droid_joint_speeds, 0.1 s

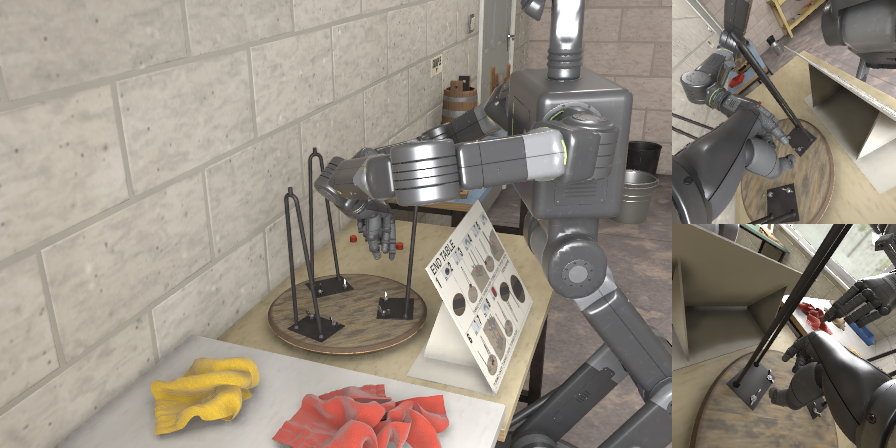R joints 43 47 -56 106 100 -69 -58, 342 -109 161, -10 15 -98, -19 97 17, 30, tips 15 16 125, 15 79 126, 6 44 74, -10 40 66, -21 39 59. L joints 96 34 -110 99 134 -56 -70, 362 45 234, -11 -2 -99, 44 90 -7, 7, tips 15 -31 124, 16 -63 125, 6 -43 74, -10 -40 66, -21 -40 60. Torso joints 333. Base. Camera 381 1360 818, 5 -93 -37, -100 -4 -4

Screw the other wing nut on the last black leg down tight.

[0.23, -0.48, -0.35, -0.57, -0.20, -0.65, -0.70, 0.83, 0.000, 0.024, 0.000, 0.000, -0.040, 0.000, 0.000, 0.000, 0.000, 0.000, 0.000, 0.000, 0.000, 0.000, 0.000, 0.00, 0.00, 0.00, 0.00, 0.00, 0.00, 0.00, 0.93, 0.000, 0.000, 0.000, 0.000, 0.000, 0.000, 0.000, 0.000, 0.000, 0.000, 0.000, 0.000, 0.000, 0.000, 0.000, 0.000, 0.000, 0.000, 0.00]
